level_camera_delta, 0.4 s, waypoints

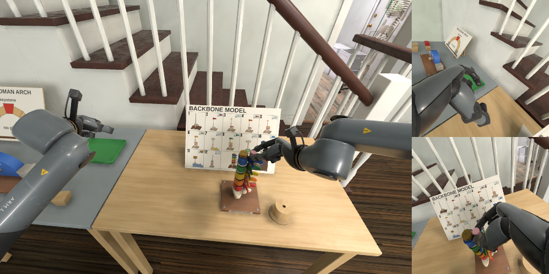R 160 406 407, -72 64 26, 46 17 87, 4, tips 16 32 123, 25 61 125, 6 45 63, -14 43 56. L -326 338 465, 43 64 64, 88 -11 -47, 26, tips 17 -17 108, 27 -76 110, 6 -44 75, -13 -41 66. Base. Head 3 39. Camera 1422, 0 63 77, 100 0 0

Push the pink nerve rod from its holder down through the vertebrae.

R500501503500500500496t501503499i500496499m500500500r500499500 L500500500500500500501t500500500i500500500m500500500r500500500 B500500500
